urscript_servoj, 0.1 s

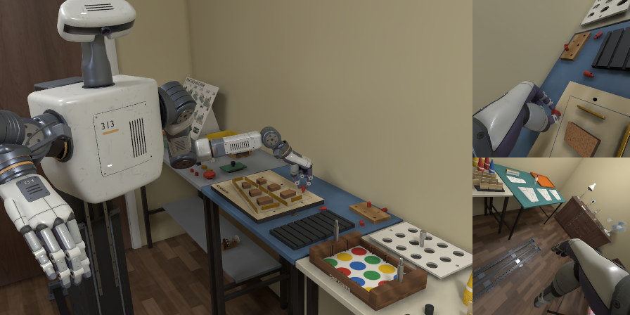R joints 35 80 -6 126 -103 89 -143, 445 -368 369, 0 0 -100, 100 0 0, 96, tips 15 -12 123, 21 106 124, 4 106 125, -13 107 122, -28 104 102. L joints -39 27 63 97 51 -56 -10, 193 710 49, 2 8 -100, -77 -63 -7, 2, tips 15 -35 124, 16 -60 126, 7 -44 67, -10 -41 59, -22 -40 54. Torso joints 727. Base. Camera 1075 -665 751, -62 71 -34, 76 65 -5
servoj([0.6149, 1.3982, -0.1128, 2.2054, -1.7947, 1.5578, -2.4992]) # right
rq_move(0) # right
set_thumb([0.015, -0.012, 0.123]) # right
set_index([0.021, 0.106, 0.124]) # right
set_middle([0.004, 0.106, 0.125]) # right
set_ring([-0.013, 0.107, 0.122]) # right
set_little([-0.028, 0.104, 0.102]) # right
servoj([-0.6780, 0.4758, 1.1000, 1.6938, 0.8817, -0.9793, -0.1731]) # left
rq_move(250) # left
set_thumb([0.015, -0.035, 0.124]) # left
set_index([0.016, -0.060, 0.126]) # left
set_middle([0.007, -0.044, 0.067]) # left
set_ring([-0.010, -0.041, 0.059]) # left
set_little([-0.022, -0.040, 0.054]) # left
set_torso([0.727])
set_base([0.000, 0.000, 0.0000])

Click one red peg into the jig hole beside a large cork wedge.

servoj([0.6184, 1.3962, -0.1149, 2.2056, -1.7955, 1.5604, -2.4988]) # right
servoj([-0.6768, 0.4757, 1.0980, 1.6905, 0.8816, -0.9782, -0.1744]) # left
rq_move(255) # left
set_thumb([0.017, -0.045, 0.122]) # left
set_index([0.017, -0.050, 0.123]) # left
set_ring([-0.010, -0.041, 0.060]) # left
set_little([-0.021, -0.040, 0.054]) # left
set_base([0.000, 0.000, -0.0003])
